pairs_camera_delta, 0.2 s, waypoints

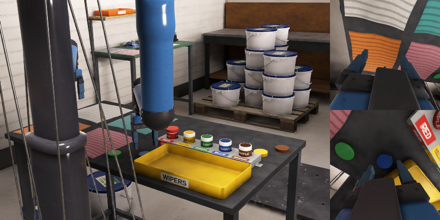R -74 130 1560, 3 95 30, 95 -12 30, 66. L -426 -71 1916, 3 95 30, 80 16 -58, 94. Base. Camera 1485, -3 -95 -30

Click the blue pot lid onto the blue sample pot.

R: position x=+0 y=+16 z=+6 rotation rx=+0.1 ry=+0.0 rz=+0.0 | L: position x=+0 y=+0 z=+0 | base forward=+0 left=+0 turn_left=+0.0
